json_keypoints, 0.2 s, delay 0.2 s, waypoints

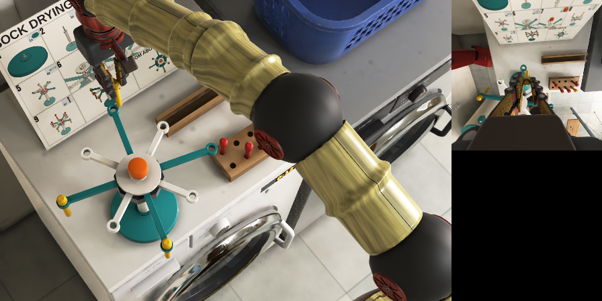R 783 -81 332, -1 0 -100, -26 -96 1, 16. Base. Camera 253 344 1496, 22 -35 -91, -78 -62 5
{"arm": {"points": [784.8, -80.6, 451.7, 788.2, -63.7, 331.6, 778.7, -98.7, 331.9]}, "base": [0.0, 0.0, 0.000]}

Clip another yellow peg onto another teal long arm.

{"arm": {"points": [792.9, -72.3, 440.2, 795.9, -56.5, 320.3, 787.7, -87.2, 320.2]}, "base": [-0.8, 0.0, 0.000]}
